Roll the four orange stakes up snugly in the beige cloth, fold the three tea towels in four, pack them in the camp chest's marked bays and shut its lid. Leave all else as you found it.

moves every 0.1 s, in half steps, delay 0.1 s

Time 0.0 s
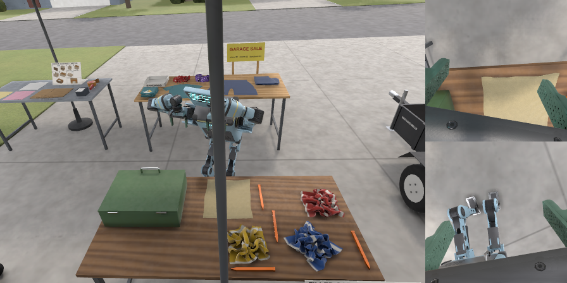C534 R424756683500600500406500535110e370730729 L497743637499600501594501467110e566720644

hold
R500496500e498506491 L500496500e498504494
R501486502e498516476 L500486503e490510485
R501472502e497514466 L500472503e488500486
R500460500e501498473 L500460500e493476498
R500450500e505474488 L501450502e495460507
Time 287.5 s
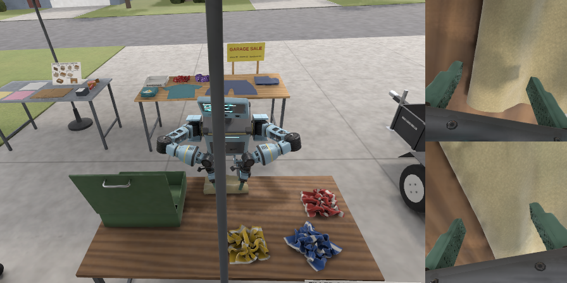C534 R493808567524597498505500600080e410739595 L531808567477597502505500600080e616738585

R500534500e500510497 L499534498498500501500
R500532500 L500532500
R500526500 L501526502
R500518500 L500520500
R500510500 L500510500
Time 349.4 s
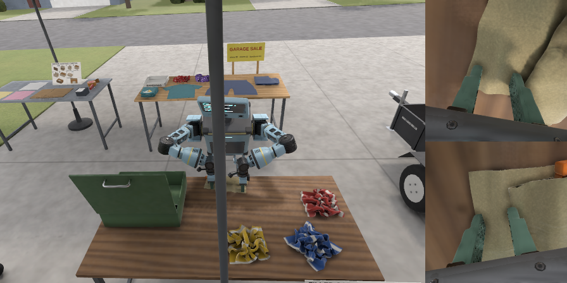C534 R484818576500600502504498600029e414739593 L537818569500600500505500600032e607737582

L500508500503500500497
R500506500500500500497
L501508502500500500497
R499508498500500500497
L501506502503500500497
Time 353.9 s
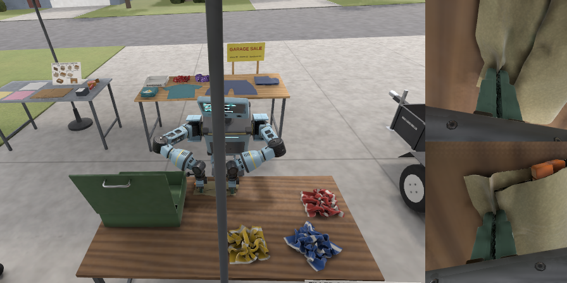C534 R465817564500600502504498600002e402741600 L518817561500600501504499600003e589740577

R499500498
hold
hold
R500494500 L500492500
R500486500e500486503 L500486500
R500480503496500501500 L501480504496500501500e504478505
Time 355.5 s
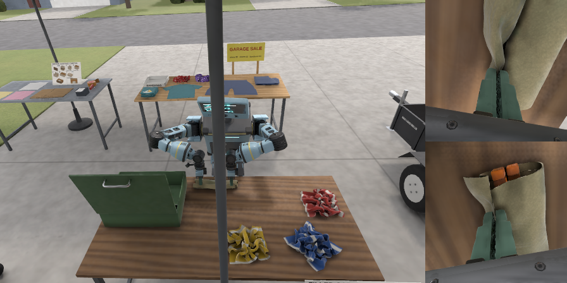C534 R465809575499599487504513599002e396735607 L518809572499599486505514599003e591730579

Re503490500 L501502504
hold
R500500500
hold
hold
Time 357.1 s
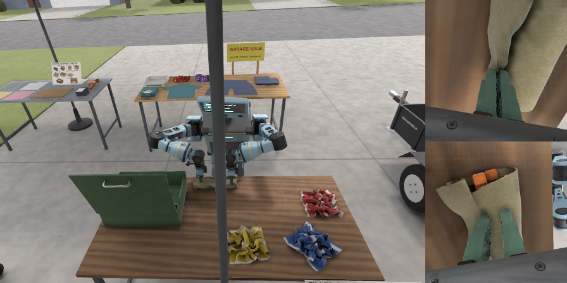C534 R466811586500600506504494600012e396736607 L518809573499599486505514599003e591729579

R501482528
R500468518
R501458507497500500500
R500452494493500501500e498470513
R500456484493500501500e501470510
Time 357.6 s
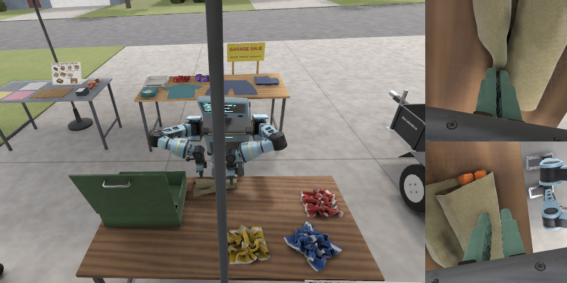C534 R466803591500600505504495600014e394731610 L518809573499599486505514599003e591729579

R500474487496500501500
hold
R500500500
hold
R500502503500500500493 L499500498
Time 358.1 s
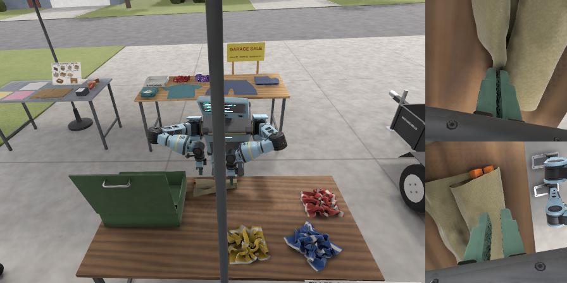C534 R466798589500600502504498600014e394729611 L518809573499599486505514599003e591729579

R502510511 L499502493506500500500
R504518523499500498500 L498502486511500501500
R506530534497500500500 L500504476516500500500
R507540542497502500500 L499508472520500499500
R506546534 L499514472514500498500
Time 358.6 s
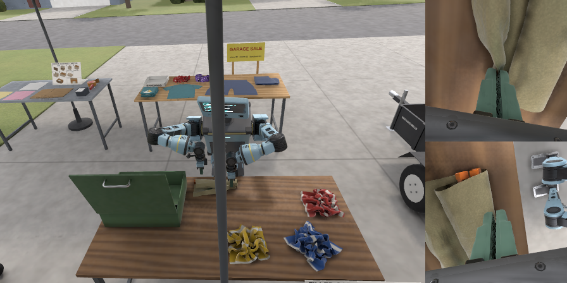C534 R467805596500600501505499600003e394732610 L518810568500600497505503600003e591733578

R504548520499500498500 L499520472507500499500
R502548509e504518489 L498522473
R501546504 L499522474
R499532493 L500518476
R499518480 L499512474
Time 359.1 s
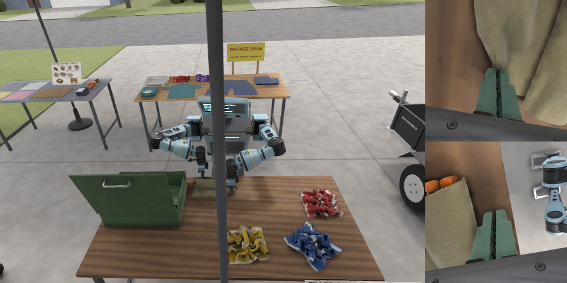C534 R468817599500600500505500600003e395738607 L518816561500600500505500600003e589739577

R500506469 L498506470
R499502462 L498504464
R499500456 L499502459e487502498
R498500454 L499502456
R498500454 L499502456
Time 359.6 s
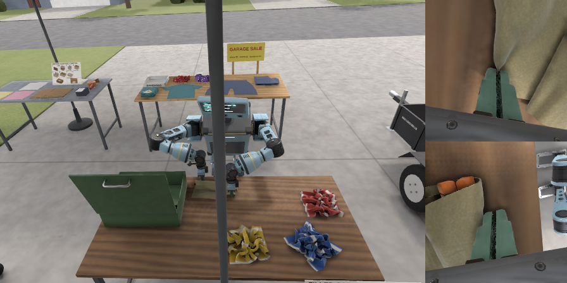C534 R467817588500600500505500600003e397739606 L517816551500600500505500600003e586740576

R498500452 L498502457
R499500453 L498502457
R499500456e511498491 L499502459
R498500464e508496493 L500502466
R498500473e505496496 L499502474
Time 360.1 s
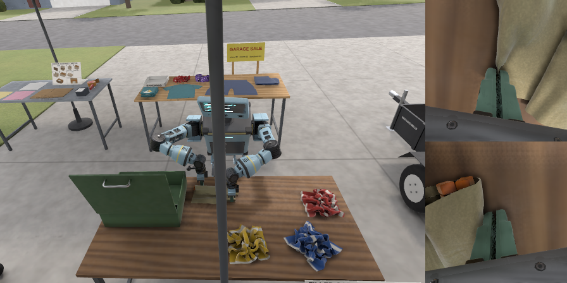C534 R467817577500600500505500600003e399739603 L517816540500600501505500600003e582743576

R500502487 L500502487
R500500494
hold
hold
R500498500500500500509 L500498500500500500517
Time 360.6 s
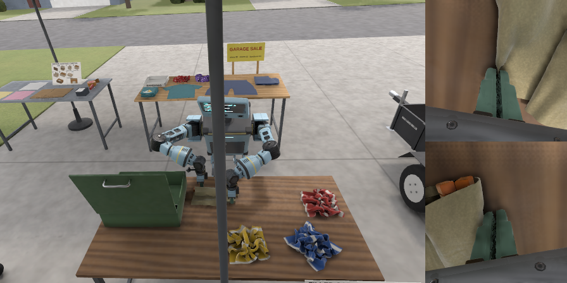C534 R467817575500600500505500600003e400739603 L517816539500600500505500600003e581743576

R500496503 L500496500
R500492503 L499492498
R500488503 L500488500
R500482503 L498484501
R500476500 L497482500
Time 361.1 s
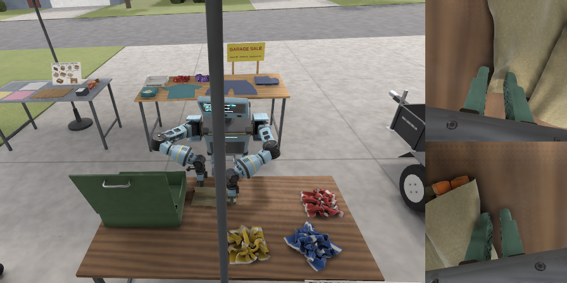C534 R467815576500600500505500600012e399738604 L517814538500600500505500600020e581743576

R500466494 L492474499
R499458490 L490470501
R497456481 L489470502
R495464467500500497500 L487476503500500503500
R493482448501500492500 L484482503501500507500
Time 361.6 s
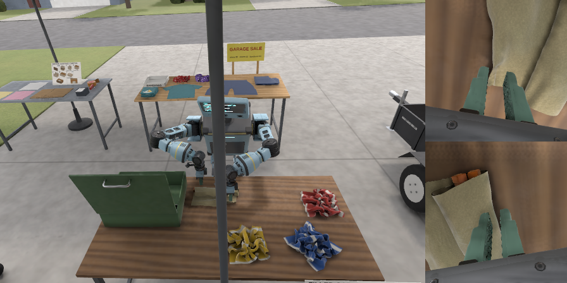C534 R466804571501600500505500600012e399734605 L514807539499600500505500600020e580739576

R489494435501500489500e500508497 L484490503502500509500
R489500428501500489500e509510489 L484494503503500510500
R489500425501500492500e514510485 L484492506502500511500
R487502427501500492500e514512485 L485492505502500511500
R488500431499500490500 L485492505501500510500
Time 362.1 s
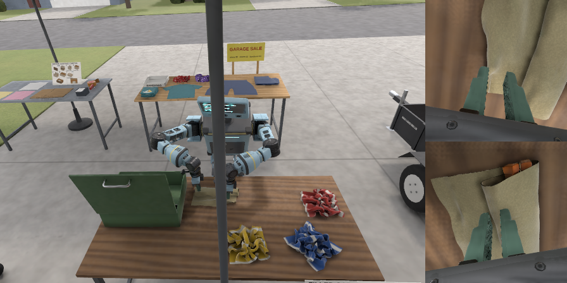C534 R463804552511599502505498600012e401736602 L510804540489599502505498600020e582740576

R490500443499500490500 L487494503502500509500
R493500458499500493500 L490496503502500506500
R497500479
hold
R500500500
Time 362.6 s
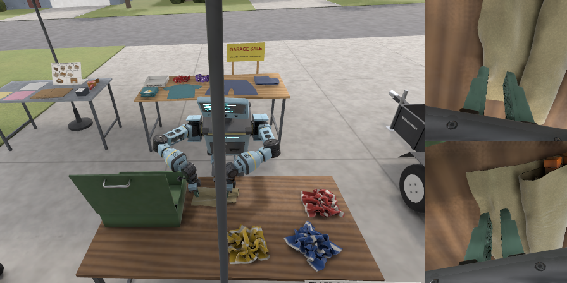C534 R461804543516599501505498600012e403739600 L508803541485599503505498600020e582740576

hold
R498502501500500500497 L500502500500500500489
R498508501 L498508504
R500516503 L498516507
R500528506 L495528510
R499536508503500500500 L493536514
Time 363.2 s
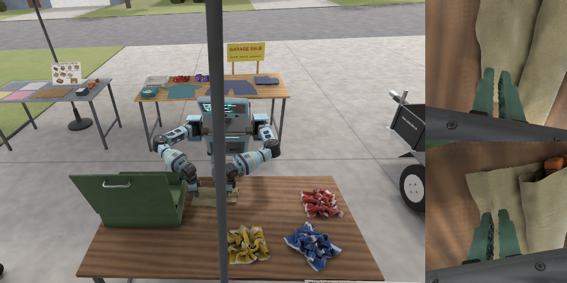C534 R461806544516599501505498600008e403741600 L507806542485599503505498600008e582742576

R501540510 L493540516501500502500e499512498
R501538507 L493536514
R501530507 L495530512
R500522506 L495522510
R500512503 L498510504
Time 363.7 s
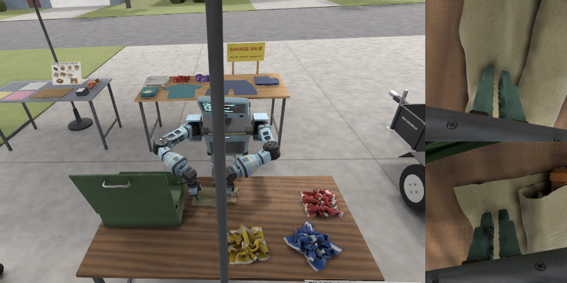C534 R461815545516599503505497600008e402744600 L506815545484599504505497600008e582745576

L498504501
hold
L500500500
hold
R500502500 L500504500
R500506500 L500508500
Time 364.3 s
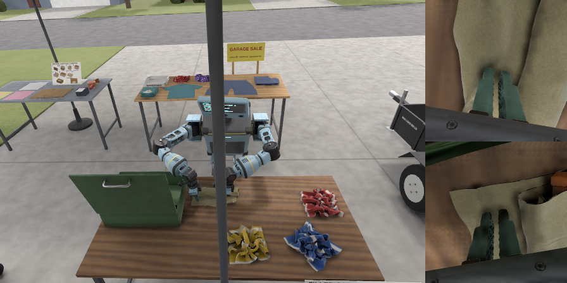C534 R461817546516599502505497600008e402745600 L505816546484599504505497600008e581746576

R500510500 L500510500
R500510500 L500510500
R500510500 L500510500
R500500500 L500500500
hold
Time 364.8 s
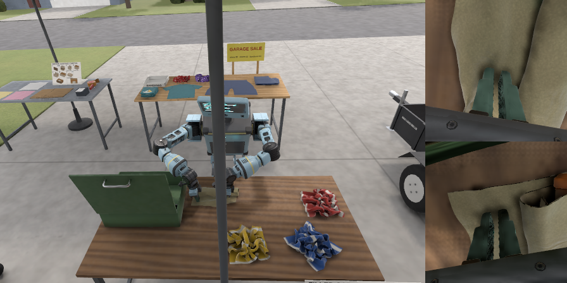C534 R461818546516599502505497600008e402745600 L505817546484599504505497600008e581746576

hold
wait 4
R500504500 L500504500
R500508500 L500508500
R500510500 L500510500
hold
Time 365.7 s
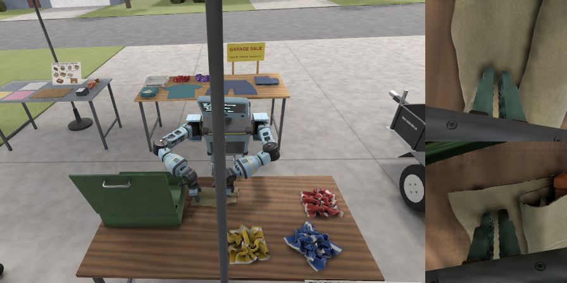C534 R461818546516599502505497600008e402746600 L505817546484599503505497600008e581746575

R500512500 L500512500
hold
R500510500 L500510500
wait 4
R500510506503500500540 L501510504503500500540
R500510518503500500540 L502510514503500500540
R499508527502500499540 L503510521500500500535
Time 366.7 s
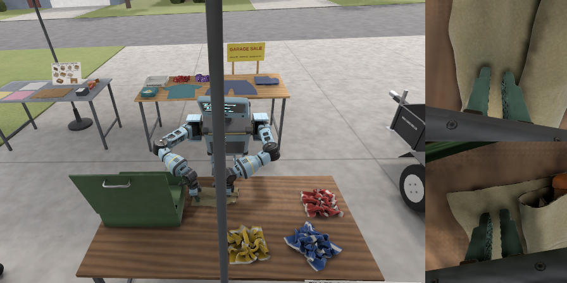C534 R461818547515599502505497600019e402746600 L505817547484599504505497600022e581746575

R499510527502500499529 L501510523
R498510520 L502510517502500499500
R499510508
R500510506
hold
